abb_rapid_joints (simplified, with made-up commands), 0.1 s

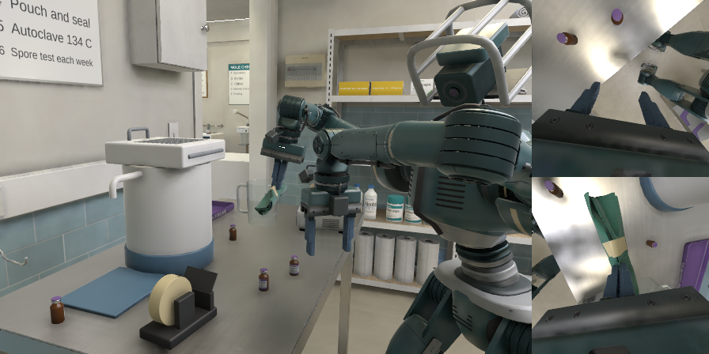R joints 131 61 -111 119 -77 94 -3, 398 -276 176, 16 -9 -98, 83 -53 19, 2. L joints 108 21 -97 107 -73 84 -6, 384 25 104, 0 -1 -100, -100 0 0, 70. Torso joints 368. Base. Camera 724 715 379, -28 -94 -17, -96 28 1
T_ROB_R: MoveAbsJ [131.3,61.2,-110.9,119.1,-76.5,93.7,-3.0], v10, fine, tool0;
T_ROB_R: g_MoveTo 2.0;
T_ROB_L: MoveAbsJ [108.4,21.1,-97.4,106.6,-73.5,84.1,-6.2], v10, fine, tool0;
T_ROB_L: g_MoveTo 69.5;
Set_torso [368.3];
Set_base [0.0,0.0,0.0];

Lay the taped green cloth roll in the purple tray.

T_ROB_R: MoveAbsJ [136.5,59.9,-110.1,112.7,-73.2,99.1,-6.6], v300, fine, tool0;
T_ROB_R: g_MoveTo 2.7;
